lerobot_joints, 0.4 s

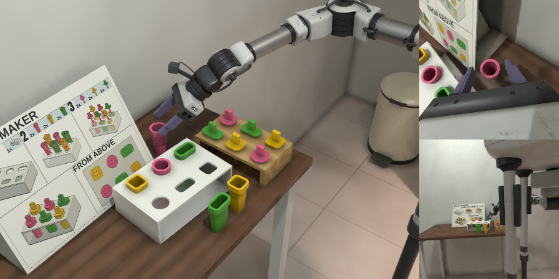R joints -20 89 -97 82 -115 41 34, 564 673 103, 14 73 -67, 98 -18 1, 66. Torso joints 627. Base. Camera -527 980 998, 71 -29 -65, -38 -92 -1
{"j1.pos": -19.6, "j2.pos": 88.8, "j3.pos": -96.6, "j4.pos": 81.5, "j5.pos": -115.4, "j6.pos": 40.6, "j7.pos": 34.3, "grip.pos": 60, "t1.pos": 627.0, "forward.pos": 0.0, "left.pos": 0.0, "turn_left.pos": 0.0}

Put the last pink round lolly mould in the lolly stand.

{"j1.pos": -20.9, "j2.pos": 87.6, "j3.pos": -97.1, "j4.pos": 79.4, "j5.pos": -116.0, "j6.pos": 39.6, "j7.pos": 33.7, "grip.pos": 56, "t1.pos": 627.0, "forward.pos": 0.0, "left.pos": 0.0, "turn_left.pos": 0.0}
